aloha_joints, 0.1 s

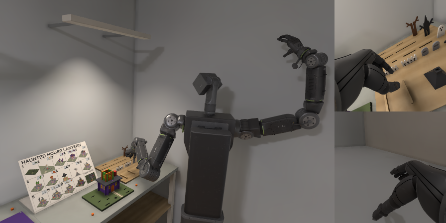R joints 38 109 59 85 128 -60 -17, 127 -361 960, 96 28 -6, -8 45 89, 81, tips 13 -10 103, 18 89 104, 3 90 105, -11 90 102, -24 88 86. L joints -30 15 44 126 15 -70 46, 285 512 138, 24 -6 -97, -41 -91 -5, 12, tips 13 -22 105, 13 -57 106, 5 -37 62, -8 -34 55, -18 -32 49. Torso joints 855. Base. Camera -1123 108 818, 97 11 -21, 12 -99 6
[-0.532, 0.258, 0.762, 2.197, 0.266, -1.225, 0.808, 0.15, 0.013, -0.022, 0.105, 0.013, -0.057, 0.106, 0.005, -0.037, 0.062, -0.008, -0.034, 0.055, -0.018, -0.032, 0.049, 0.664, 1.901, 1.022, 1.484, 2.233, -1.049, -0.289, 1.00, 0.013, -0.010, 0.103, 0.018, 0.089, 0.104, 0.003, 0.090, 0.105, -0.011, 0.090, 0.102, -0.024, 0.088, 0.086, 0.855, 0.000, 0.000, 0.000]

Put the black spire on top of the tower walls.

[-0.369, 0.246, 0.601, 2.106, 0.114, -1.235, 0.865, 0.15, 0.013, -0.022, 0.105, 0.013, -0.057, 0.106, 0.005, -0.037, 0.062, -0.008, -0.034, 0.055, -0.018, -0.032, 0.049, 0.664, 1.901, 1.022, 1.484, 2.232, -1.048, -0.288, 1.00, 0.013, -0.010, 0.103, 0.018, 0.089, 0.104, 0.003, 0.090, 0.105, -0.011, 0.090, 0.102, -0.024, 0.088, 0.086, 0.855, 0.000, 0.000, 0.000]
